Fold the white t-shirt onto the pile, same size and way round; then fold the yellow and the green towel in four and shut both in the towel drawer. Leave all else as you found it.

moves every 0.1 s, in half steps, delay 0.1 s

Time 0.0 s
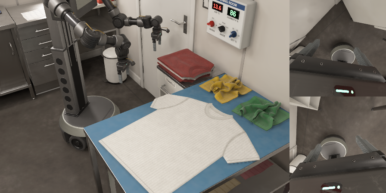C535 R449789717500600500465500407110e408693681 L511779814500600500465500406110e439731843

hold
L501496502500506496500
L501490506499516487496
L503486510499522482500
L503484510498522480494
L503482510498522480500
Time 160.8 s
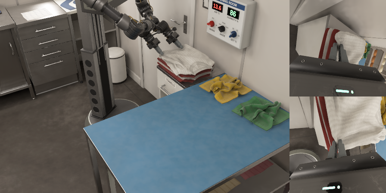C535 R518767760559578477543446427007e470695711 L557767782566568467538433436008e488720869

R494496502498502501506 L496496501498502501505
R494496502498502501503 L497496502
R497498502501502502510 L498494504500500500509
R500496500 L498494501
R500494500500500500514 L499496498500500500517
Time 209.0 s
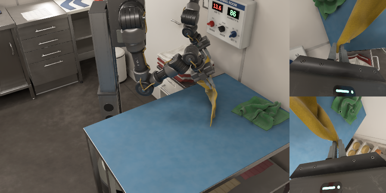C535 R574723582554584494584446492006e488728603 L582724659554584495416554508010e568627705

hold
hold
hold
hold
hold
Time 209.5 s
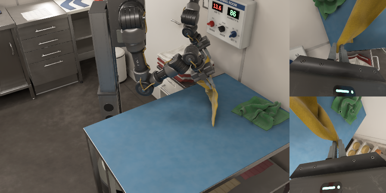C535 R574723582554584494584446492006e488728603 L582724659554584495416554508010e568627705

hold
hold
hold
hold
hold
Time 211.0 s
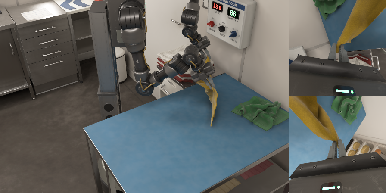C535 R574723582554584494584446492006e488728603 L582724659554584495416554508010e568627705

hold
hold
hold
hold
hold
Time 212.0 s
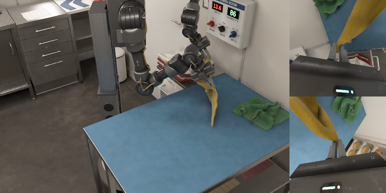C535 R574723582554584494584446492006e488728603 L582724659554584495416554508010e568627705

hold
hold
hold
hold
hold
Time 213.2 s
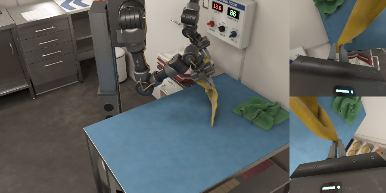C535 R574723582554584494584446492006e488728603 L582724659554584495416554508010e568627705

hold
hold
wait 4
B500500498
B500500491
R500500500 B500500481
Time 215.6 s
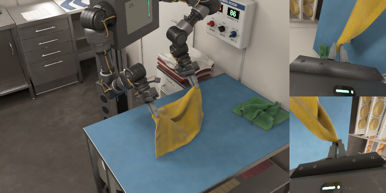C535 R492723525537584460558446439006e440728598 L549724578537584461442554561010e566627619

B500500435
B500500441
B500500450
R504498502 B500500458
L504500502 B500500465
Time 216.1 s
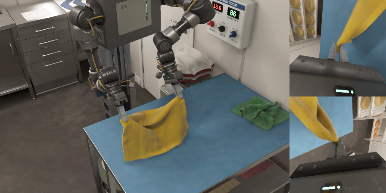C535 R462723521528584453544446428006e428728602 L529724560528584454456554572010e557627600

B500500474
R502500501 B500500483
L503498503
hold
hold
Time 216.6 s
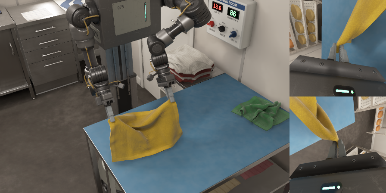C535 R451723521524584451537446425006e423728605 L520723555524584452463554575010e551627592

R502500501
hold
L498500499
hold
L500500500
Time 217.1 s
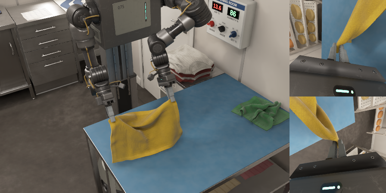C535 R451723521524584451537446425006e423728605 L520723555524584452463554575010e551627592

hold
hold
hold
hold
R499500502 L502500507
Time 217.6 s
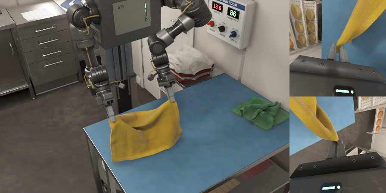C535 R451723521524584451537446425006e423728605 L521723555524584452463554575010e552627592

R500500506500498500500 L506500513
R501498509 L510498519500498500500
R501498509500498500500 L511498521
R501500509 L510498523500498500500
R500500511500498500500 L511500526500496500500
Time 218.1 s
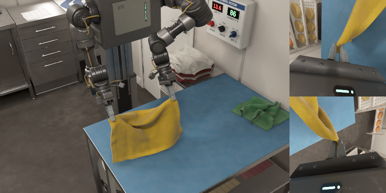C535 R451723523524584451539446425006e423728607 L522723559524584452462554575010e553627592

R500498511 L511500528e492482499
R499498513501496498500 L511500528500496500500e482470497
R501500513 L512498528
R501500513500498500500 L512498528
R502500511500498500500 L513498527500498500500
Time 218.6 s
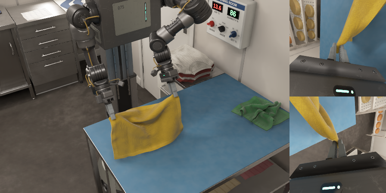C535 R451723526526584452540446426006e424728609 L525723566526584452460554574010e552623592

R500500511500496500500 L513500527500496500500
R501500509 L512500524501496498500
R499498508500498500500 L508500523
R499498508 L508498518500498500500
R500500506 L507498516500498500500
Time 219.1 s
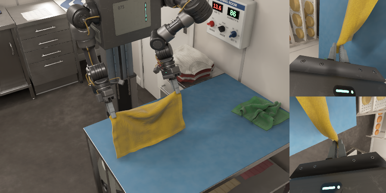C535 R451723528527584453542446427006e424728611 L528723573527584453458554573010e552623592

R500500504 L505500508
R501500503500498500500
hold
hold
L499500502
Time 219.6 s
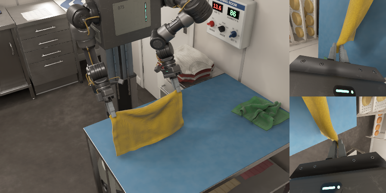C535 R451723529528584453543446428006e424728612 L529723574528584453458554573010e551623592

hold
hold
hold
hold
hold
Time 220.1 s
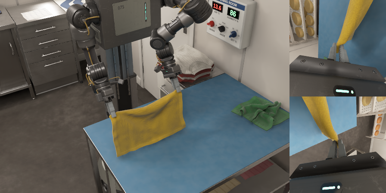C535 R451723529528584453543446428006e424728612 L529723574528584453458554573010e551623592

hold
hold
hold
hold
hold
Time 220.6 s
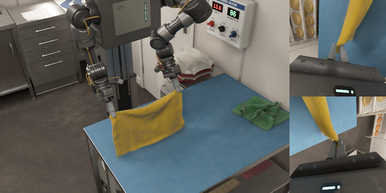C535 R451723529528584453543446428006e424728612 L529723574528584453458554573010e551623592

hold
hold
hold
hold
hold
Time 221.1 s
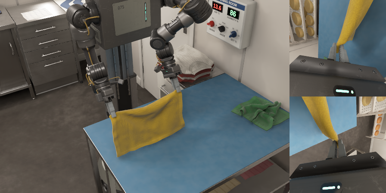C535 R451723529528584453543446428006e424728612 L529723574528584453458554573010e551623592

hold
hold
hold
R502502494 L504502495
R505504487 L509504488
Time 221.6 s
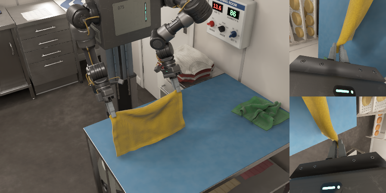C535 R452723529528584453542446428006e425728612 L529723574528584453458554573010e552623592

R507506481 L512506485
R508508480 L513508484
R510510480498502499500 L513512484
R509512482 L513512484
R510514480500500500500 L514514482
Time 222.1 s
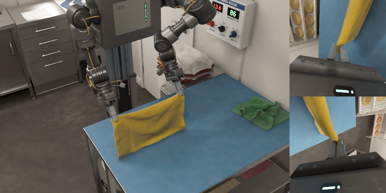C535 R454725524527584453542445428006e425728609 L532726570528584453458554573010e556625594

R511516478502500501500 L514516480499500502500
R512522475 L516522476501500503500
R513524473502500501500 L517524474e520514508
R515526474 L517526474502500501500e517516507
R515528474502500501500 L515528474e527532513
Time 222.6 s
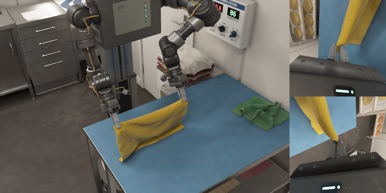C535 R457732517527585454542447427006e426727605 L537732563527585454457553573010e563630596

R512528475501500503500e500498483 L517528474502500501500e536544518
R514528475501500503500e500506478 L518528477501500503500
R517528474502500501500e502508479 L518530477
R515524474 L515526474
R512528475 L514528475
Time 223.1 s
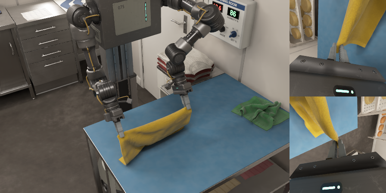C535 R461738510526586455543448426006e426727602 L541738557526586455457552574010e568637599

R514528475 L514526475
R514528475 L514526475e510530508
R516528476 L513530477502500501500e511538511
R516528476 L514530475e509536510
R514528475 L514528475
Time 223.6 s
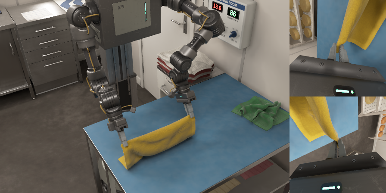C535 R465746504526586455543448426006e428726598 L544746550526586456456551574010e570645601

R512530475502500501500 L514530475
R514528475 L514528475
R514528475 L513530477
R513530477 L514530475e498528506
R513530477 L514530475e499536508
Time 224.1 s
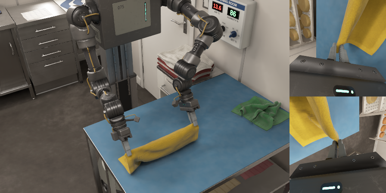C535 R469755496526586456543449425006e430724592 L549755543526586456456551574010e569654602

R516530476 L516530476e495534507
R516532476 L515532478
R514532475 L514532475502502501500
R511532477 L511532477
R511530478 L511528477500500500500
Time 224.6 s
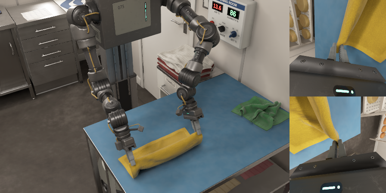C535 R472764490526586456543449425006e432723587 L552764536525587457457550575010e566662602

R508518486 L509520488
L503506497
hold
hold
R499500502502500501500
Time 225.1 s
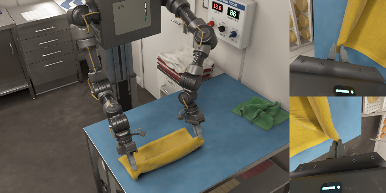C535 R473766488526586456543449426006e432722585 L554766535525586456457550575010e565664602

R500500500
hold
hold
R497498507505500504500 L499498508505500504500
R495496517510500506500 L497498518512500507500
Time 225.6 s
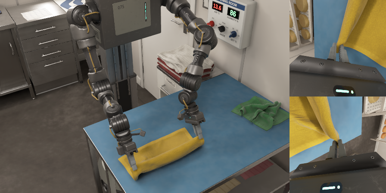C535 R473766489525587458544451425006e432722584 L553766535524587458456549575010e565663602

R494496521514500508500 L495498524514500508500
R493498523515500510500 L494498526514498508500
R491498522515500510500 L492498525515498510500
R489500522516498508500 L492498525515498510500
R489500522516500508500 L492500525516500508500
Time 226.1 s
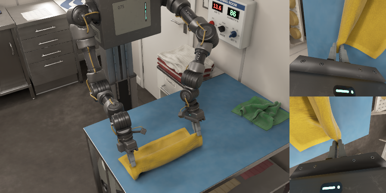C535 R471766494518594470548465419006e431721582 L552766542517594470452535580010e567662603

R489502522515500510500 L491500524514500508500
R489502523515498510500 L488502525516500508500
R487504523518498509500 L485504526516498508500
R485506522518498509500 L483506528515498510500
R484508524515500510500 L482508529517500511500e494498498
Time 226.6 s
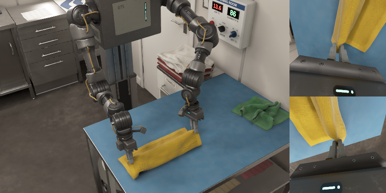C535 R468766500509598484551482416006e430720579 L548766548510598483449519584010e566662603

R483510526515500510500 L484510530517500511500e491500494
R485510526517498511500 L485510528516498508500
R487510523518498509500 L485510526516498508500
R487510523516500508500 L486510525515500510500
R488510519514500508500 L487510523513500510500
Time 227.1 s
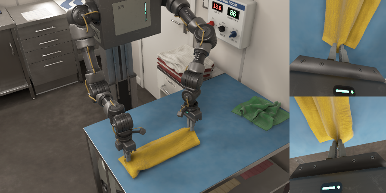C535 R464769507501600499552499415006e430720577 L544769556501600498448502585010e564663602

R489510517510500506500 L488510521510500506500
R489510517509500506500 L488512519509500504500
R489510517509500506500 L491512518509500506500
R492512514509498506500 L492512514509498506500
R492514514509498506500 L492512514509498506500
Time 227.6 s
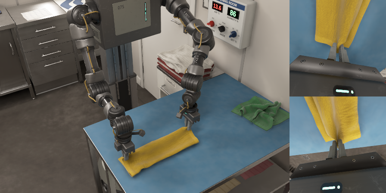C535 R462772511495600507552509415006e429719576 L541772560495600507447492585010e561666602

R492514514509500506500 L492514514507500503500
R493512512507500505500 L493514512507500505500
R495508507505500504500 L495508507
L499502504502500501500
R500500500500500500500 L499500502
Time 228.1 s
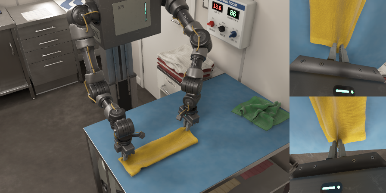C535 R460775513492599513552515416006e429719576 L540775563492599512447486584010e559668601

hold
hold
L500500500
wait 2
R501506498498500499500 L503506499498500499500
R504512495495500496500 L504514495495500496500
R504514495493500495500 L506516496495500496500
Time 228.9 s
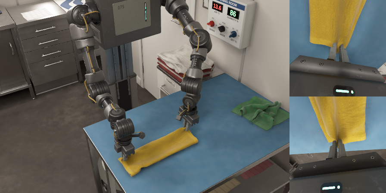C535 R460776513493599511552514416006e429719576 L540776563493599511447487584010e558669602

R504514495495500496500 L504514495495500496500
R502514494495500496500 L504512495493500497500
R502512494493500495500 L504512495493500497500
R503512499493500497500 L503512497495500496500
R503512499494500498500 L503512497495500496500
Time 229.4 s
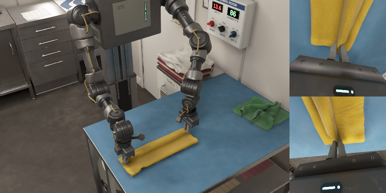C535 R461779511497600506553507415006e429720578 L541780561496600506447493585010e558671603

R501512496495500496500 L501512498495500496500
R501510496495500496500 L501512498495500496500
R503512499495500496500 L501512498494500498500
R503512499494500498509 L501510496494500498510
R500510500496500499500 L501508498496500499505
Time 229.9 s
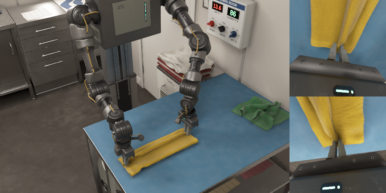C535 R462781511499600502553502415006e428721580 L541782561499600502447498585010e559673603

R500508500498500499516 L500504500498500499508
R499508504 L499502502
R498502506500500500508 L498500506500500500508
R494500509 L494500509
R494500509500500500507 L494500509500500500507
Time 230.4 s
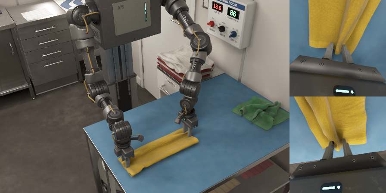C535 R461783512500600500553500415028e427722582 L541783561500600500447500585028e560673604

R495500507 L495500507
R497500507500500500506 L496500505500500500506
R497502507 L495502507
R495500507500500500506 L497502507500500500507
R495500507 L496500509
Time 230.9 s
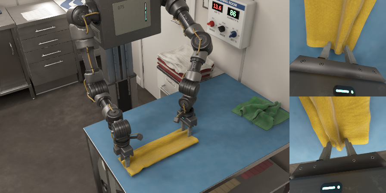C535 R460783514500600500553500415047e426723584 L540783563500600500447500585047e561673605

R495500507500500500507 L497500507500500500506
R498500506 L495500507
R498500506 L496500505
R496500505 L496500505
R496500505 L498500506
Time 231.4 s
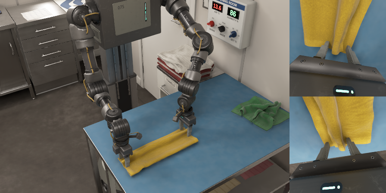C535 R459783515500600500553500415054e425723585 L539783565500600499447500585054e562673605

L499500504
hold
hold
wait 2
R500492500 L500492500
R500484500500500500486 L500484500500500500490
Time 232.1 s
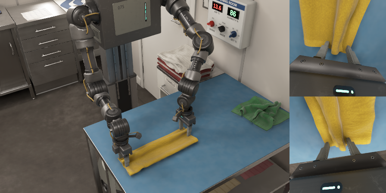C535 R459783516500600500553500415054e425724586 L539783565500600500447500585054e563673606

R501484496 L501484496500500500487
R505490493500500500475 L505490493500500500483
R506496490 L506496491
R506498490500500500496 L506498491
R506498490 L506500491
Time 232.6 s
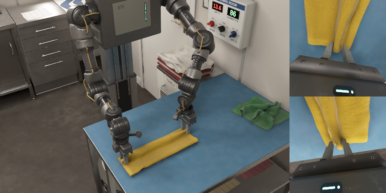C535 R460780514500600500553500415026e426723584 L540780564500600499447500585032e563671605

R506500491 L505500493
R504504495 L501502496
R503506499 L501506498500500500497
R499510502 L500510500
R499512502 L500512500
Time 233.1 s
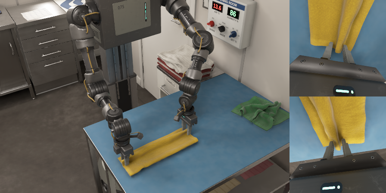C535 R461781512500600500553500415026e427722583 L540781562500600500447500585029e562672605

L500508500
hold
hold
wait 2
R500502500 L500500500
L500502500
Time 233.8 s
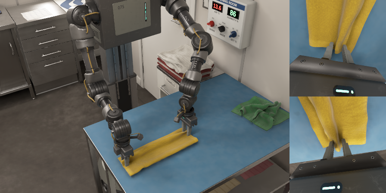C535 R461782513500600500553500415026e427722583 L540782562500600500447500585029e561673605

R500502500
R500504500 L500504500
R500504500
R500504500 L499504502
R499504502500500500506 L499502502500500500505
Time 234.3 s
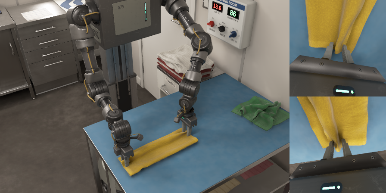C535 R461783513500600500553500415026e427722583 L540783562500600500447500585028e561673605

R499504504 L499502504
R498502506500500500508 L499502504502500501509
R495502507 L496502505
R495504507502500501506 L496502505500500500505
R495504507 L496502505
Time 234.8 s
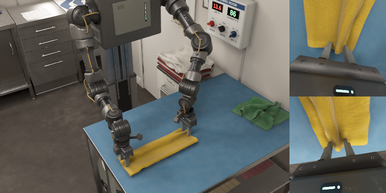C535 R460783514500600500553500415042e426723584 L540783563500600500447500585042e561674605

R498502506500500500505 L498502506500500500505
R497502507 L498502506
R496502505500500500505 L496502505500500500504
R496504505 L496502505
R496502505502500501504 L496502505500500500505
